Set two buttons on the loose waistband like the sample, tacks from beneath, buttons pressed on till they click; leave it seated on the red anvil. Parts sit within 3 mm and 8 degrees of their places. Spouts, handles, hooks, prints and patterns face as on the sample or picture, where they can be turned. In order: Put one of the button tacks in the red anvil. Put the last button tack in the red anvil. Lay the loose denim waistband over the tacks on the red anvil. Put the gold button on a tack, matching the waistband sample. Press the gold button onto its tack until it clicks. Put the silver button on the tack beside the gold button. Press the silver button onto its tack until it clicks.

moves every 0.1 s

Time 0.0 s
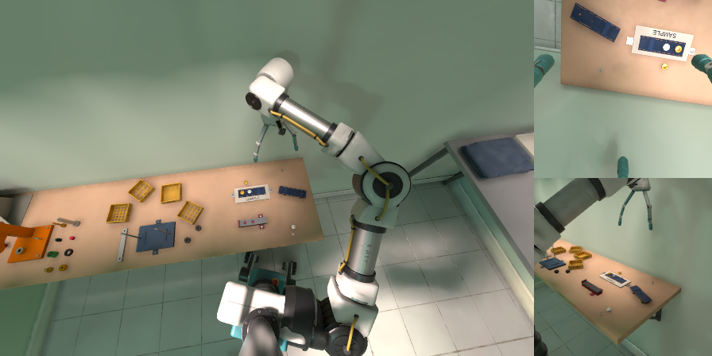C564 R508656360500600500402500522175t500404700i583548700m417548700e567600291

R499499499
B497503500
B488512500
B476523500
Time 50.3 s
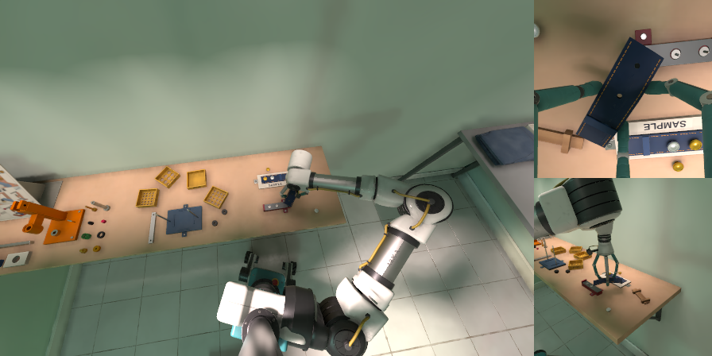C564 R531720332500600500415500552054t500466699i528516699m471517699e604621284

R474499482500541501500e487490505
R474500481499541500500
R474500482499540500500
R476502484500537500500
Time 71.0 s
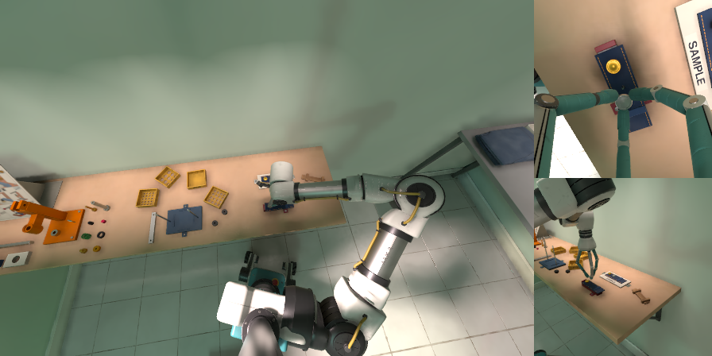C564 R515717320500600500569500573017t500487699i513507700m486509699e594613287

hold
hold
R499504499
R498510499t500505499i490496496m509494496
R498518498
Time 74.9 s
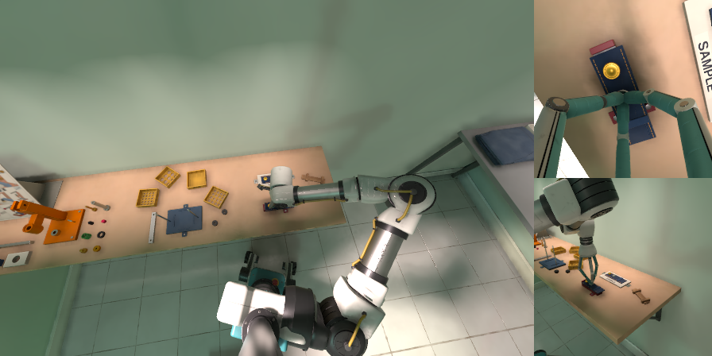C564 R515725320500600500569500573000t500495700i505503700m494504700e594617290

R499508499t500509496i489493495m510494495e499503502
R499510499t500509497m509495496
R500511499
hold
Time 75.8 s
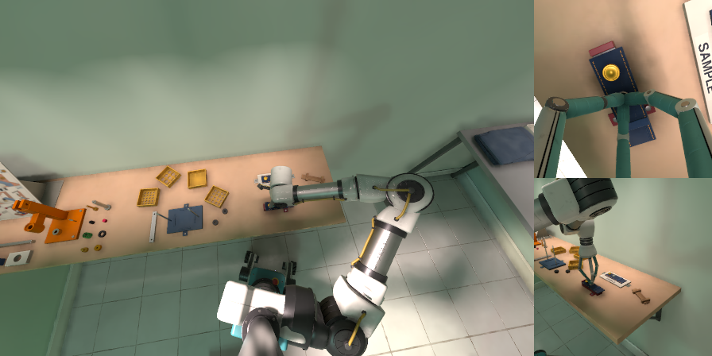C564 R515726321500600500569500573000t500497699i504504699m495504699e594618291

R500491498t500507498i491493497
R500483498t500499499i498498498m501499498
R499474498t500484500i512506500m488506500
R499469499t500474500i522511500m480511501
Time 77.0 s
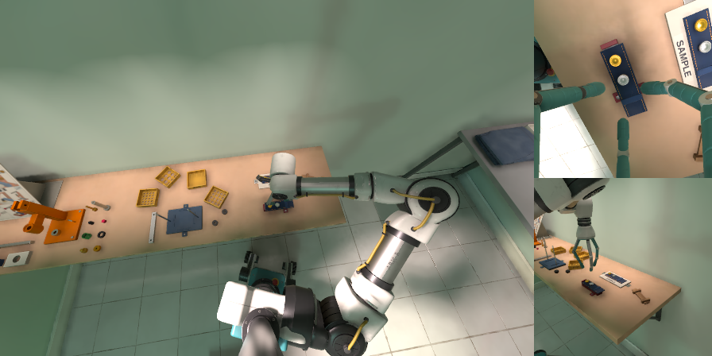C564 R515704320500600500569500573050t500469700i527516699m473516700e595607283

hold
hold
hold
hold
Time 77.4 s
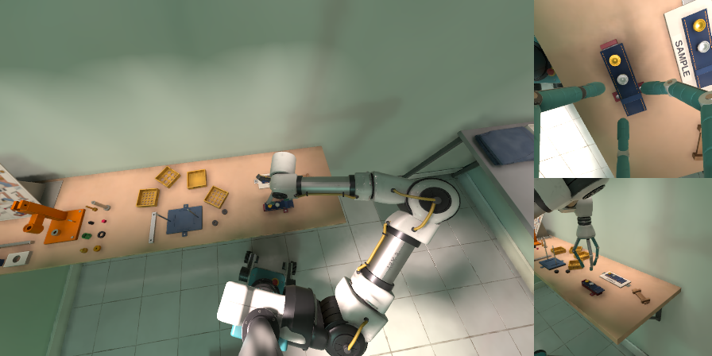C564 R515703320500600500569500573050t500469700i527516699m473516700e595607283

hold
hold
hold
hold
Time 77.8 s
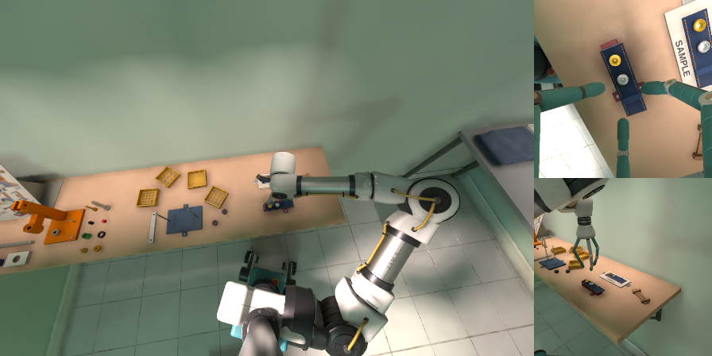C564 R515703320500600500569500573050t500469700i527516699m473516700e595607283

done
